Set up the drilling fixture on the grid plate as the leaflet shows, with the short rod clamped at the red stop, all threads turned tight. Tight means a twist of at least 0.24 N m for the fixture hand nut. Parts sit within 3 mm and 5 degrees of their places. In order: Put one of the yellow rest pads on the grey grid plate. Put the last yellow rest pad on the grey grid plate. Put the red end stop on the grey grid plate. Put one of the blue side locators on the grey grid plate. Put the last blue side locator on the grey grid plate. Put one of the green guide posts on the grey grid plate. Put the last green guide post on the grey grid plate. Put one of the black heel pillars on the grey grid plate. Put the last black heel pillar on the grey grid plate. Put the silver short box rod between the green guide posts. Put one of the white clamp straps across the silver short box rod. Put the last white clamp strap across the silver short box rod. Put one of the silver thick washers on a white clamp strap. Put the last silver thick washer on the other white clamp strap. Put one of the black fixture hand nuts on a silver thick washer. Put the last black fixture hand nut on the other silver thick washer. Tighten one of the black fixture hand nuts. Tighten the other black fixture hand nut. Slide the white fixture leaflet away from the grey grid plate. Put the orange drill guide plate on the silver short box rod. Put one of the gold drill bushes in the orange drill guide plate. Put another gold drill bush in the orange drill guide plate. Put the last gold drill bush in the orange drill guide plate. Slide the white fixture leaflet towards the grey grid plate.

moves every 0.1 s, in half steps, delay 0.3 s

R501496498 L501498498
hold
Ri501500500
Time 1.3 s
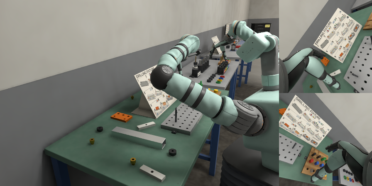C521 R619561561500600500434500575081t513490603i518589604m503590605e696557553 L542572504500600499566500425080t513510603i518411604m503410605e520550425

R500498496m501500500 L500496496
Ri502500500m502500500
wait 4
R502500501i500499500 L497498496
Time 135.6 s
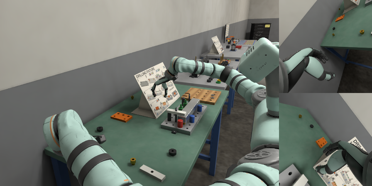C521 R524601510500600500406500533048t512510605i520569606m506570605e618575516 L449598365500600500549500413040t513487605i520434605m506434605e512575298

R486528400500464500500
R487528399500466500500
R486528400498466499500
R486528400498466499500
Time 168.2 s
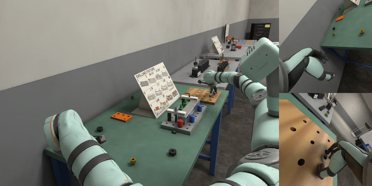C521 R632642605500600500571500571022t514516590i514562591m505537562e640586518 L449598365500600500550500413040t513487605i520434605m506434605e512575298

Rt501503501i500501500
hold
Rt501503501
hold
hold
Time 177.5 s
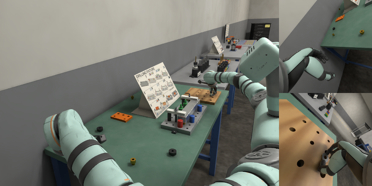C521 R632642606500600500571500571011t514524590i514559591m505537555e640586518 L449598366500600500550500413040t513487605i520434605m506434605e512575298

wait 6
R499496497
R499492497
R502490496
R504488497i500497500
R502484496
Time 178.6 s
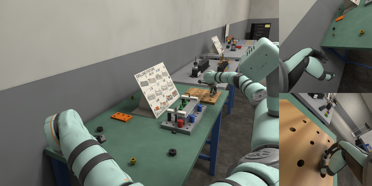C521 R632642606500600500571500571011t514524590i514558590m505537554e639586518 L449598366500600500550500413040t513487605i520434605m506434605e512575298

R500478496
R497476492
R490474488t500502500i500499500m500500501
R477470475500498500500
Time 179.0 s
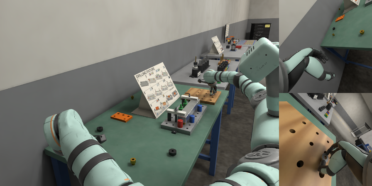C521 R632641606500600500570500571011t514524590i514558591m505537554e640585518 L449598366500600500550500413040t513487605i520434605m506434605e512575298

R460468459500496500500m500500502
R443466445500492500500i500498499
R430464434499490502500
R426464430499490502500t501502499
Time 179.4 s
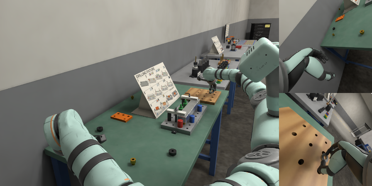C521 R629635603500600500570500571011t514524590i514558591m505537555e643581517 L449598366500600500550500413040t513487605i520434605m506434605e512575298

R425464432498488499500t501503499
R425466432497490501500i501497500m500500499
R424466429497490501500i500497499
R424466429498490499500m500500498
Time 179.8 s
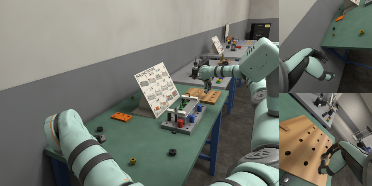C521 R615628590500600501565499576011t514524590i514558591m505537556e649574515 L449598366500600500550500413040t513487605i520434605m506434605e512575298

R423466431497490501500t500504499
R427470433497490501500e466492505
R431472437498490499500
R440478446500490500500
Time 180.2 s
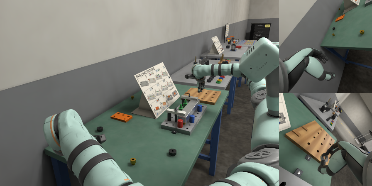C521 R598621575500600501559499581011t515524590i514557591m505537555e648572515 L449598366500600500550500413040t513487605i520434605m506434605e512575298

R452486454499492502500
R466498466
R478506477
R490506488
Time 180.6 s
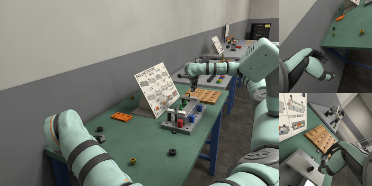C521 R583616562500600501552499585010t514525591i514557591m505537554e642570516 L449598365500600500550500413040t513487605i520434605m506434605e512575298

hold
hold
hold
hold
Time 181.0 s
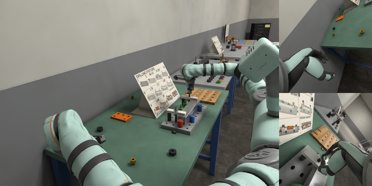C521 R577617556500600500551500586010t514525591i514557591m505537554e638571516 L449598365500600500549500413040t513487605i520434605m506434605e512575298

hold
R504498502
hold
R503496499
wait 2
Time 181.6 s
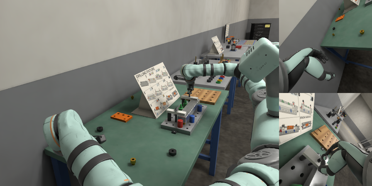C521 R577617557500600500551500586010t514525591i514557591m505537554e638571516 L449598365500600500550500413040t513487605i520434605m506434605e512575298

R501500498
R499502497
R499504497
R501504498
R502504496
R502506496
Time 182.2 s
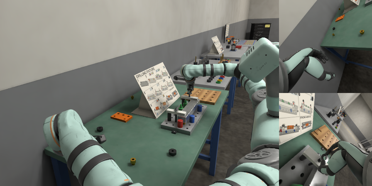C521 R577617557500600500551500586010t514525591i514557591m505537554e638571516 L449598365500600500550500413040t513487605i520434605m506434605e512575298

R503504499
hold
hold
hold
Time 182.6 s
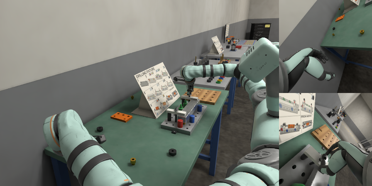C521 R577619556500600500551500586010t515525591i514557591m505537554e638572516 L449598365500600500550500413040t513487605i520434605m506434605e512575298

R503508499
R504516497
R504512497
R503504499
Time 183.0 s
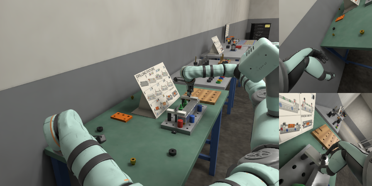C521 R577620556500600500551500586010t515525591i514557591m505537554e638572516 L449598366500600500550500413040t513487605i520434605m506434605e512575298

hold
R503500499
hold
hold
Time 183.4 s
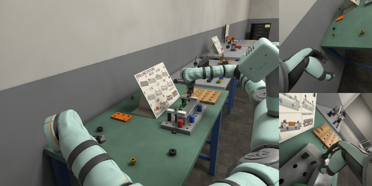C521 R577622556500600500551500586010t515525590i514557591m505537554e638572517 L449598365500600500550500413040t513487605i520434605m506434605e512575298

R503498499t500502499i500498500
Rt500500501i500499500
R503496499t500499500i500501500
Rt500498500i500502500
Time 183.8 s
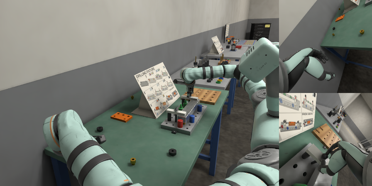C521 R577622556500600500551500586010t515525590i514558591m505537554e638573517 L449598365500600500550500413040t513487605i520434605m506434605e512575298

Rt500497501i500503500
R501492498t499494501i499504500m500500501
R501478498t499491501i499505500m500500504
R501466498m500500505
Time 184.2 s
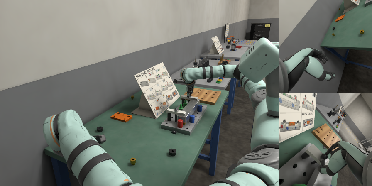C521 R577622556500600500551500586011t515524591i514558591m505537554e638572517 L449598365500600500549500413040t513487605i520434605m506434605e512575298

R503464499t499495499m500500505
R503470499i500501500m500500504
R503482499m500500503
R503492499
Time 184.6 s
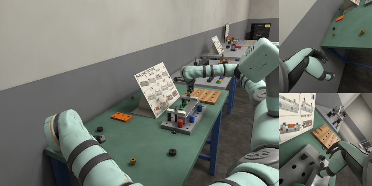C521 R577619556499600500551500586022t514516591i513564591m505537558e638571516 L449598366500600500550500413040t513487605i520434605m506434605e512575298

hold
hold
hold
Rt500499504i500503505m500500504
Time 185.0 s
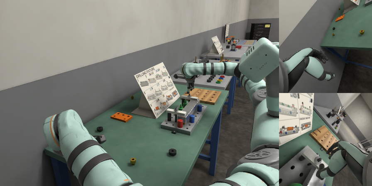C521 R577615556500600500551500586024t513514590i513564591m505537562e638570516 L449598365500600500550500413040t513487605i520434605m506434605e512575298

Rt501493510i501511511m499503518
Rt501484513i503519513m499521536
Rt500479509i505519508m500541537
Ri505512502m501549524
Rt499491500i504505499m501532508
Rt499496499m501518500
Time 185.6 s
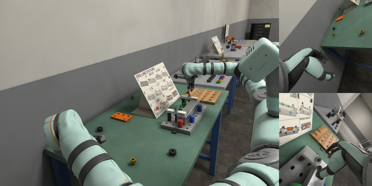C521 R577615556500600500551500586039t514507600i514577603m504539581e638570516 L449598365500600500550500413040t513487605i520434605m506434605e512575298

hold
Rt500503501i501497501m500499500
R495488484500494500500t500509501i500491501m500491500
R488476462500488500500i500486501m500487500
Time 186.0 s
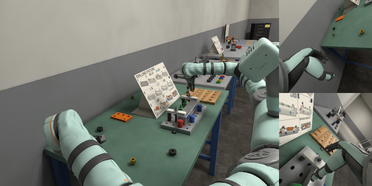C521 R577615556500600500551500586081t513491604i519589604m505584606e638570516 L449598365500600500550500413040t513487605i520434605m506434605e512575298

R484476449500482500500m500494500
R481484441500474500500t500504500i500496500m500495500
R476490433500468500500t500504500i500499500
R473494425498466499500t500503500i500499500m500498500
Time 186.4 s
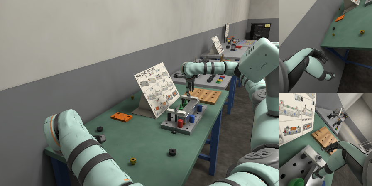C521 R575613553500600500547500588071t513497605i520580606m505580605e638569516 L449598366500600500550500413040t513487605i520434605m506434605e512575298

R471498417498464499500t499500500i500501500
R467500411498464499500t500501500i501500500m500499500
R466500406498466499500t500506500i500498500m500497500
R467500404499466502500t500502500i500499500m500499500
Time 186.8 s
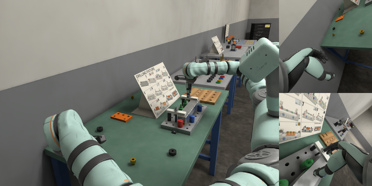C521 R571611540500600501529499596062t513501605i520576605m505576605e639568515 L449598365500600500550500413040t513487605i520434605m506434605e512575298

R466502406499466502500
R464500405498466499500
R465500403498466499500
R467502404497468501500
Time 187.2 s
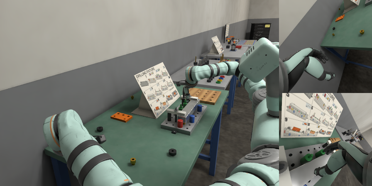C521 R562611518500600501499499600057t513505605i520574605m505574605e635567516 L449598365500600500550500413040t513487605i520434605m506434605e512575298

R466502406497470501500
R466500406498470499500
R467500404498470499500
R467502404497472501500e420504476
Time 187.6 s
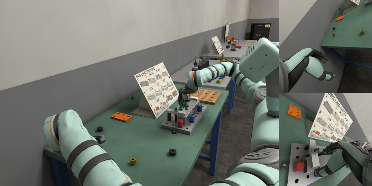C521 R554612497500600501474499597058t513504605i520575606m505575605e623567515 L449598365500600500550500413040t513487605i520434605m506434605e512575298

R466502406499472502500e418506471
R466500406499472502500e418510466
R468506406498470499500
R468512409498468499500
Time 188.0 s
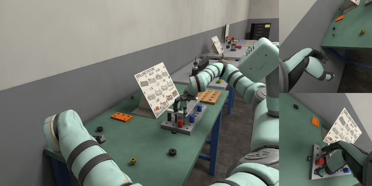C521 R546613476500600501453500588058t513504605i520575606m505575605e606566511 L449598365500600500550500413040t513487605i520434605m506434605e512575298

R470524415499466502500
R473538425499466502500e442564472
R481554441497468501500e457588482
R486568457497470501500
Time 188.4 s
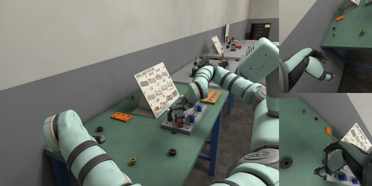C521 R538615455501600501434500576058t513504605i520575606m505575605e589567503 L449598365500600500550500413040t513487605i520434605m506434605e512575298

R491566473499476502500
R498554490499482502500
R503534499499490502500
hold
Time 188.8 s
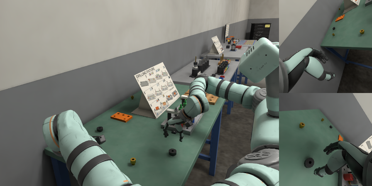C521 R533627441501600501418500557059t513504605i520575606m505575605e579582497 L449598365500600500550500413040t513487605i520434605m506434605e512575298

R503500499
hold
Rm500499500
R504506502t500504500i500496500m500495500
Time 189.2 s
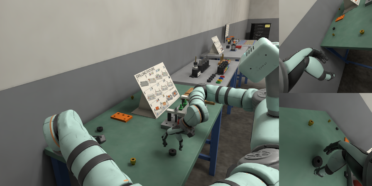C521 R533635440500600501413500550059t513504605i520575606m505575605e579592498 L449598365500600500549500413040t513487605i520434605m506434605e512575298

R502520501
R502526501t500504500i500496500m500495500e504538500
R504524500t500504500i500496500m500495500
R503518499t500504500i500496500m500495500
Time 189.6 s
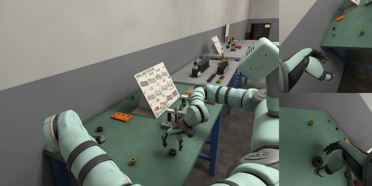C521 R532636440500600501413500550057t513504605i520574606m505573605e579593498 L449598365500600500550500413040t513487605i520434605m506434605e512575298

R503512499t500504500i500495500m500495500
R503506499t500504500i500495500m500495500
Rt500504500i500495500m500495500
Rt500504500i500495500m500495500
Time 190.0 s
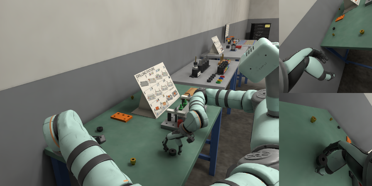C521 R532641440500600501413500550046t513509605i520569606m505567605e580599497 L449598365500600500549500413040t513487605i520434605m506434605e512575298

R504496502t500504500i500495500m500495500
Rt500505500i500494500m500495500
Rt500505500i500494500m500495500
Rt500499500i500494500m500501500
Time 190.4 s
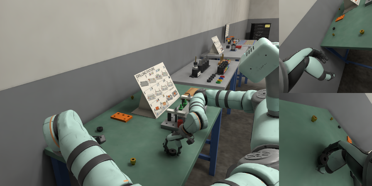C521 R532643439500600501413500550036t513514605i520563606m505561605e580600497 L449598365500600500550500413040t513487605i520434605m506434605e512575298

Rt500503499i500498499m500498499
Rt501511498i499496499m500495498
Rt501518496i499495498m500492497
R503494499t501516497m500493498
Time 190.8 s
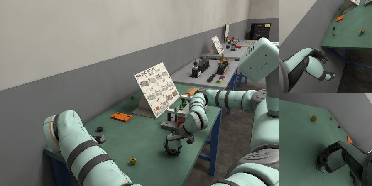C521 R532642440500600501413500550030t513515605i520557606m505558606e580600497 L449598365500600500550500413040t513487605i520434605m506434605e512575298

R502490501i499493498
R500474509
R495452518m500492497
R491430531500510500500
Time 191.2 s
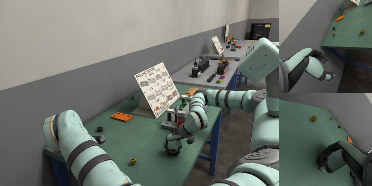C521 R532642440500600501413500550028t513517604i520557605m505558605e580600497 L449598365500600500549500413040t513487605i520434605m506434605e512575298

R486414544500522500500
R483406550500526500500e512426511
R480404551500526500500t501516496i499492498m499491497e514432507
R483410550500524500500t501517496
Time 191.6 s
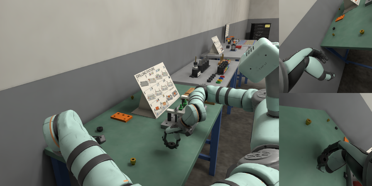C521 R531633444500600500415500553028t513517604i520557605m506558605e581592500 L449598365500600500550500413040t513487605i520434605m506434605e512575298

R485420546500524500500
R488442536500518500500
R492466528502510501500t502517496
R495484518
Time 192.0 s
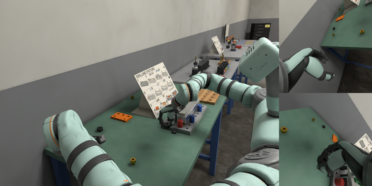C521 R526613455500600500427500568028t513517604i520556605m505558605e585575501 L449598365500600500550500413040t513487605i520434605m506434605e512575298

hold
hold
hold
hold
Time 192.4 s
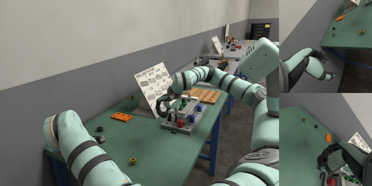C521 R524605461500600500433500575027t513517604i520556605m505557605e587569501 L449598365500600500550500413040t513487605i520434605m506434605e512575298

hold
B501500495
B502501484
B504501470
B505501457
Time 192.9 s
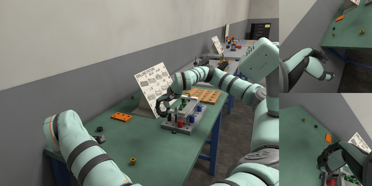C521 R524605461500600501433500574027t513517604i520556605m505557605e587569501 L449598365500600500550500413040t513487605i520434605m506434605e512575298

B507502445
B508502437
B509502431
B509503428
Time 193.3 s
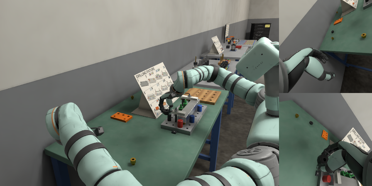C521 R529605469500600501440499580027t513517604i520556605m505557605e596569504 L447598381500600500542500409040t513487605i520434605m506434605e503575308

B509503429
B508502433
B507502440
Rt500517496 B507502449
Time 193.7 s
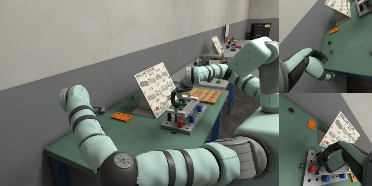C521 R546605488500600501458500591027t513517604i520556605m505557605e618569508 L447598418500600500522500402040t513487605i520434605m506434605e487575335

B505501461
B503500475
R504496497 B502500489
hold
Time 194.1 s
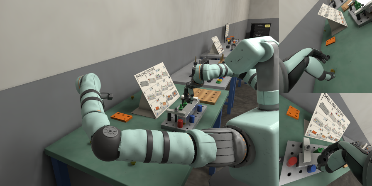C521 R564605501500600500475500597027t513517604i520556605m505557605e639569508 L454598451500600500504500400040t513487605i520434605m506434605e478575362

hold
Rt501518496i499492498m500490497
Rt501519496
Ri499491498
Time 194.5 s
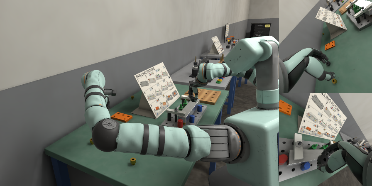C521 R569605505500600501480500598027t512517604i520556605m505557605e644569507 L457598459500600500499500400040t513487605i520434605m506434605e477575369

Rt502520495m500490496
hold
hold
R507498526500502500500
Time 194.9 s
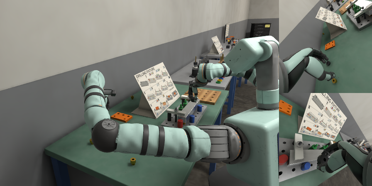C521 R569605504500600501480500598027t512517605i520556605m505558605e644569508 L457598459500600500499500400040t513487605i520434605m506434605e477575369

R512500556500508500500
R512502563500520500500
R511502562500530500500
R511500565502536501500
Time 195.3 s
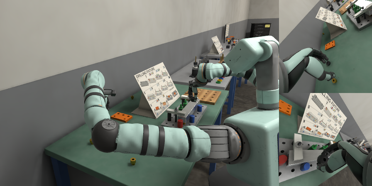C521 R569605507501600500480500598027t512517605i520556605m506557605e645570508 L456598459500600500499500400040t513487605i520434605m506434605e477575369

R512502572502538501500e488508501
R514504582502536501500e486516502
R516506590502536501500e479514501
R516504587502538501500e476516499
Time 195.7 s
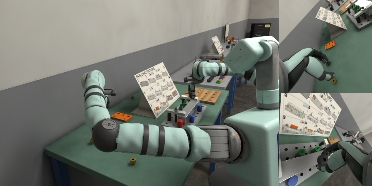C521 R572606521501600500501500600027t512517605i520556605m506557605e645570508 L457598459500600500499500400040t513487605i520434605m506434605e477575369

R514506577502536501500e465514498
R513508570502532501500e466514496
R512508563504528502500
R510514550504520500500
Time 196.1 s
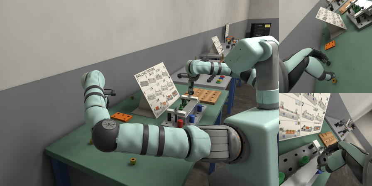C521 R574607540500600499529501596027t512517605i520556605m506557605e641572508 L457598459500600500499500400040t513487605i520434605m506434605e477575369

R508520536503512499500
R506512519
hold
hold
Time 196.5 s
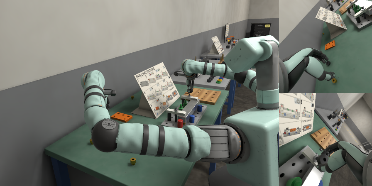C521 R576610554500600499547501588027t512517605i520556605m506557605e635575507 L456598459500600500499500400040t513487605i520434605m506434605e477575369

R504498497
hold
R503502499
R503504499
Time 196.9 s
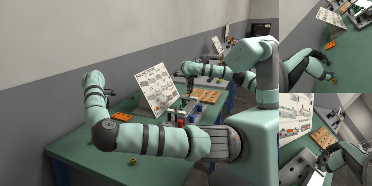C521 R576612557501600500550500586027t512517605i520556605m506557605e634576507 L457598459500600500499500400040t513487605i520434605m506434605e477575369

R504506497
R504506497t503520494
R505506498
R504508497
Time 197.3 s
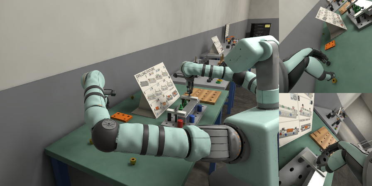C521 R576613558501600500550500586027t512517605i520556605m506557605e634577507 L457598459500600500499500400040t513487605i520434605m506434605e477575369

R503506499
hold
hold
hold
